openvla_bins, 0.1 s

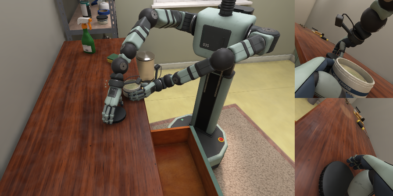R -132 67 806, -1 78 62, -31 59 -75, 81, tips 12 -21 98, 18 100 98, 3 100 99, -10 100 96. L -75 -41 922, -99 3 17, 12 -55 82, 77, tips 13 3 105, 17 -88 104, 3 -85 105, -9 -92 101. Camera 1550, 0 -76 -65

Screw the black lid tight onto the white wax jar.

128 128 128 128 128 128 255 128 128 128 128 128 128 128 128 128 128 128 128 128 128 128 128 128 128 196 128 128 128 128 128 128 128 128 128 128 128 128
